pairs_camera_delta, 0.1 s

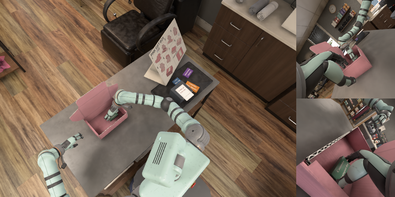R -247 115 1317, -16 35 92, -72 60 -35, 81, tips 13 -8 104, 18 86 105, 3 86 105. L -406 250 1118, 21 12 97, -55 83 2, 40, tips 13 -13 105, 18 -65 105, 3 -65 105. Base. Camera 1252, 4 -46 -89

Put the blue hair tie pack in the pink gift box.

R: position x=+3 y=-26 z=-48 rotation rx=+0.0 ry=+0.1 rz=+0.3 thumb thumb_x=+0 thumb_y=+0 thumb_z=+0 index index_x=+0 index_y=+1 index_z=+0 middle middle_x=+0 middle_y=+0 middle_z=+0 | L: position x=+0 y=+0 z=+0 thumb thumb_x=+0 thumb_y=+1 thumb_z=+0 index index_x=+0 index_y=+1 index_z=+0 middle middle_x=+0 middle_y=+1 middle_z=+0 | base forward=+0 left=+0 turn_left=+0.0
